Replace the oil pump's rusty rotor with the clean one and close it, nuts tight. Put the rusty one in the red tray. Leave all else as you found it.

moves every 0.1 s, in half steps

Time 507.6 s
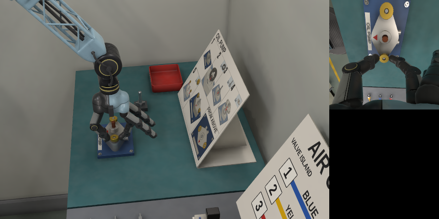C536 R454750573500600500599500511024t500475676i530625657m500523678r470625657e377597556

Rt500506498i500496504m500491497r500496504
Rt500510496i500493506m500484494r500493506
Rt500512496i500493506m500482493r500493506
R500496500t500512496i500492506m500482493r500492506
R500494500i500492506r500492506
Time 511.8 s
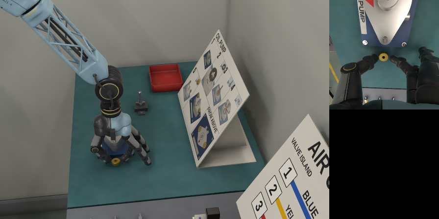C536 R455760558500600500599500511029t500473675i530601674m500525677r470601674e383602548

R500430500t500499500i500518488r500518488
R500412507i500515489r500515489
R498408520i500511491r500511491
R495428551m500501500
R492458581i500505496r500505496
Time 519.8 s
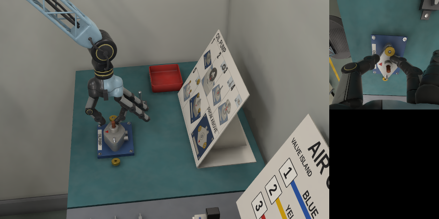C536 R447750594501600500599499511028t500476674i530625657m500527678r470625657e374597566

R490506554t500496501
R480504561t500496501
R517500545m500491499
R570502521m500489498
R566504487m500496499
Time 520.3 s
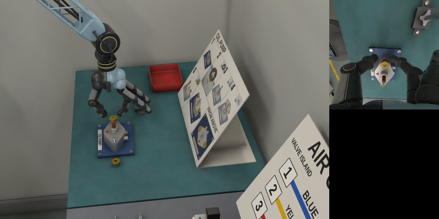C536 R452750605500600500599500511031t500472676i530625657m500526678r470625657e377601572

R523500461m500500499
R509494441m500502500
R522496434t500505499
R487498450t500509498
R436498477t500512498
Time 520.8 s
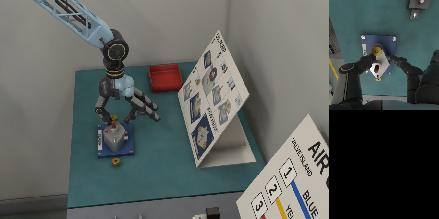C536 R455751594500600500599500511035t500468676i530625657m500527678r470625657e378600566

R436498514t500506499
R477500539t500501500e492496514
R490504554t500499500m500499500
R479504559t500498500m500495499
R517500545m500491499
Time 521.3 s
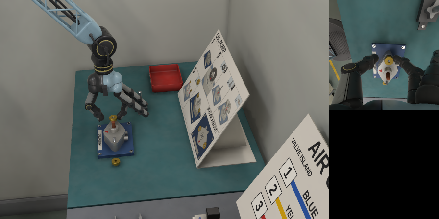C536 R446750603500600500599500511038t500472676i530625657m500534679r470625657e374598569

R570502521m500489498
R565502488m500496499
R522500462m500501500
R509494441
R528498437t500505499
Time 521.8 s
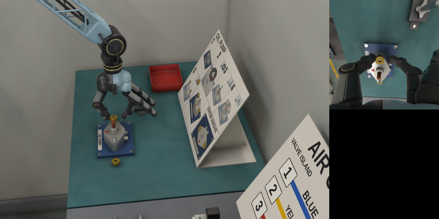C536 R454750600500600500599500511038t500464677i530625657m500526678r470625657e379601568

R520500458t500509498
R489500490t500511498
R466498509t500506499
R466500518t500501500
R478500522
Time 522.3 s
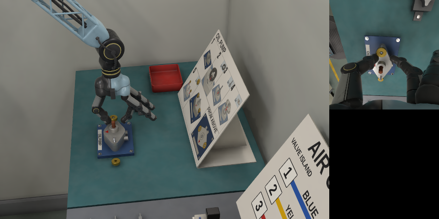C536 R452750596500600500599500511030t500473675i530625657m500526678r470625657e377599566

R487502526t500498500
R496500516
hold
hold
R500500500t500501500m500499500
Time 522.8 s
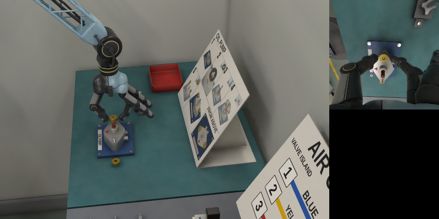C536 R451750599500600500599500511032t500471675i530625657m500526678r470625657e377599568

Rt500504500m500495500
hold
Rt500504500m500495500
Rt500499500m500495500
Rt500500501m500499500
Rt500505499i500497502m500493498r500497502
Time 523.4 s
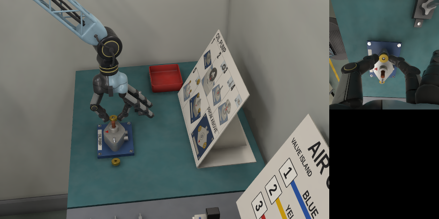C536 R451750599500600500599500511024t500473676i530625657m500521678r470625657e377599568

Rt500510497i500493506m500487495r500493506
Rt500513496i500493506m500482493r500493506
R500498500i500492506r500492506
R500494500t500512496i500492506m500482493r500492506
Ri500492506r500492506
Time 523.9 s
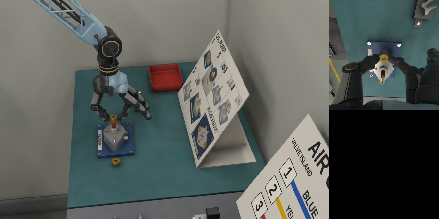C536 R451750599500600500599500511021t500476675i530615665m500520678r470614665e377599568

R500496500i500492505r500492505
R500498500i500492505r500492505
R500496500i500492505r500492505
R500496500i500492505r500492505
R500494500
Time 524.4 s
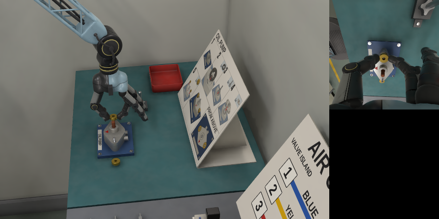C536 R451749599500600500599500511021t500476675i530603673m500520678r470603673e376599568

R500484500
R500470500
R500458504500502500500
R500458512500508500500
R500480523500518500500
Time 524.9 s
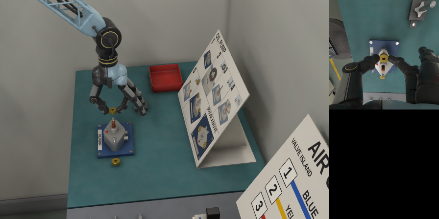C536 R451742600500600500600500509021t500476675i530599675m500520678r470599675e372596567

R501504534500528500500
R501522541498534501500
R501526546498538501500
R499528545500538500500
R502530543501536497500
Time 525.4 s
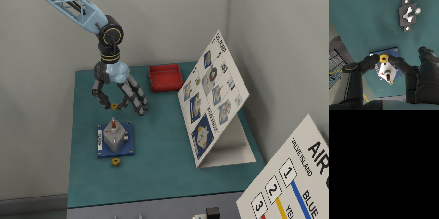C536 R451746611499600500598501480021t500476675i530599675m500520678r470599675e374600577

R501530534499532498500
R500528528499528498500
R499530519500518500500
R499534514502508499500
R501540509
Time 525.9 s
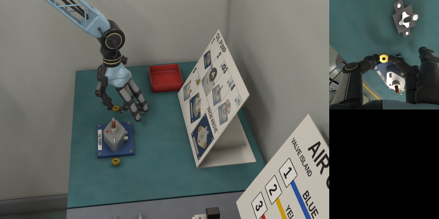C536 R451754617500600500592500460021t500476675i530599675m500520678r470599675e376605584

R499542505
R499538503
R498528501
R500516500
hold
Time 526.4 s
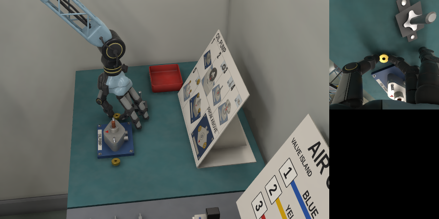C536 R451763618500600500592500460021t500476675i530599675m500520678r470599675e380609586

hold
Rt500506498m500491497
Rt500501500m500499500
Rt500499500m500501500
Rt500499500
Rt500499500m500501500
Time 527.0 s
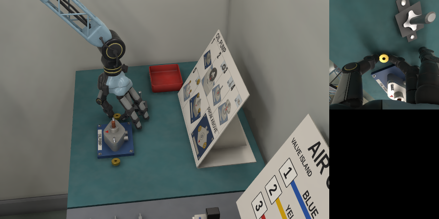C536 R451762618500600501592500460024t500475676i530599675m500522678r470599675e380609586

Rt500499500
Rt500495500i500502499m500505500r500502499
Rt500491500i500513492m500510500r500513492
Rt500490500i500519488m500511500r500519488
Rt500491500i500518487m500510500r500518487
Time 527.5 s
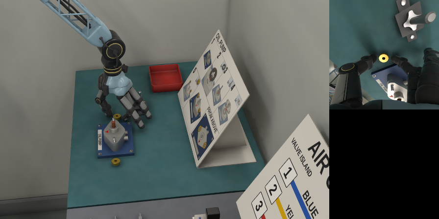C536 R451762618500600501592500460041t500466676i530613666m500531678r470613666e380609586

Rt500495500i500512491r500512491
Rt500501500i500509492m500502500r500509492
Rt500504499i500504496m500495499r500504496
Rt500509498i500498502m500486497r500498502
Rt500513497i500495504m500480495r500495504
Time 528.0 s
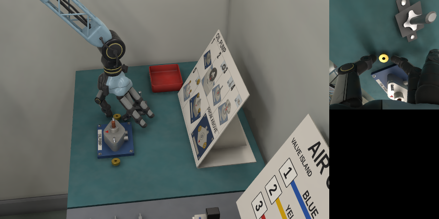C536 R451763618500600501592500460033t500469675i530619662m500525676r470619662e380609586

Rt500512498i500493505m500483496r500493505
R500492500t500496502i500506495m500509503r500506495
R500478500t500493502m500514504
R500456500t500492502m500515504
R500436500t500496501m500505501
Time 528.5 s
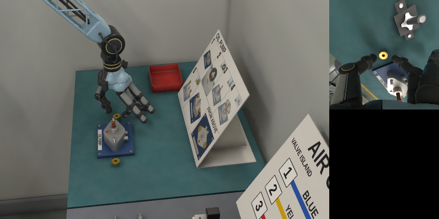C536 R451757618500600501592500460042t500467676i530623659m500532679r470623659e378607585

R500418496t500499500
R501406486m500498500
R501416469498492501500m500498500
R503446454498478501500
R504476440499466503500
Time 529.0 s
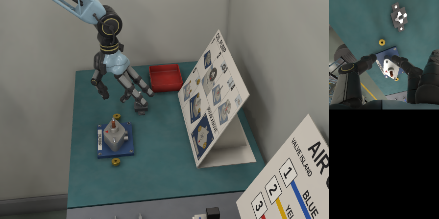C536 R451738611501600500595499470040t500467676i530623658m500531678r470623658e369597578

R504492428501462502500
R503498422501462502500
R501500423501462502500
R502506432500464500500
R504512447500468500500
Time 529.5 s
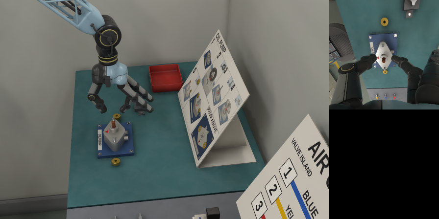C536 R452738593500600501600499503040t500467676i530623658m500531678r470623658e370594565

R502520460500478500500
R502528471498488501500
R500534479
R500540488500498500500
R500542493
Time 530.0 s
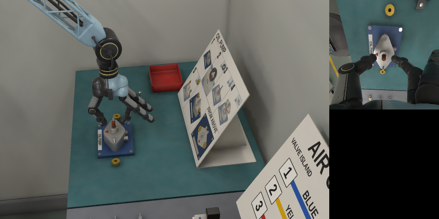C536 R452747587500600500599500511040t500467676i530623658m500531678r470623658e374596562

R500536496
R499524498
hold
hold
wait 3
Rt500503500m500496500
